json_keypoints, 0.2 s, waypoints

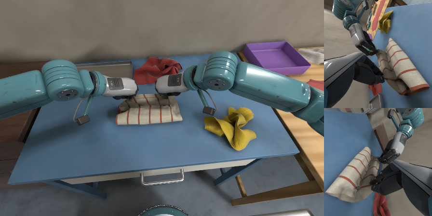R 526 -56 860, 45 1 -89, 18 98 11, 0, tips 15 37 124, 22 48 125, 4 49 125. L 528 71 859, 45 -2 -89, -17 98 -10, 0, tips 14 -37 126, 19 -50 125, 5 -48 126. Base. Head -6 54. Camera 179 -7 1261, 58 -6 -81, -10 -99 0
{"right": {"points": [471.8, -58.2, 966.8, 524.3, -66.3, 858.8, 527.9, -46.7, 860.9], "thumb": [14.8, 36.9, 124.5], "index": [22.5, 48.0, 124.9], "middle": [4.4, 48.5, 125.0]}, "left": {"points": [474.0, 73.0, 966.7, 526.1, 80.7, 858.4, 529.5, 61.1, 860.5], "thumb": [13.7, -37.4, 125.8], "index": [19.2, -49.9, 125.2], "middle": [4.5, -48.0, 125.8]}, "base": [0.0, 0.0, 0.000], "head": [-0.100, 0.948]}

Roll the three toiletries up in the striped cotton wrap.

{"right": {"points": [446.7, -58.6, 961.0, 507.7, -66.5, 857.4, 510.4, -46.8, 859.5], "thumb": [16.9, 52.0, 119.2], "index": [20.4, 39.3, 121.2], "middle": [4.7, 45.1, 123.2]}, "left": {"points": [448.8, 73.9, 960.7, 509.7, 81.8, 857.1, 512.2, 61.6, 859.1], "thumb": [16.4, -56.7, 119.2], "index": [19.4, -38.6, 120.4], "middle": [4.1, -42.4, 122.2]}, "base": [0.1, 0.1, 0.000]}
